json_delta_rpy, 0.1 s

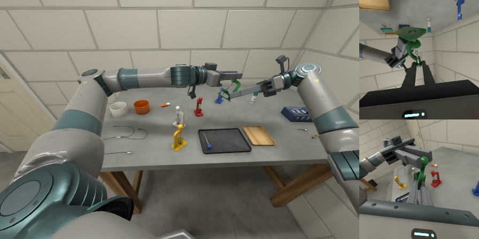R 670 115 1024, -39 83 -39, 87 20 -45, 9. L 703 127 1105, 80 -60 -9, 60 80 -5, 20. Camera 128 48 1280, 65 42 -63, 54 -84 0

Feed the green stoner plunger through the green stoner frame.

{"right": {"grip": 0.00}, "left": {"position": {"x": -0.2, "y": 0.3, "z": 0.0}, "rotation": {"roll": 0.3, "pitch": 0.2, "yaw": 0.0}, "grip": 0.27}}
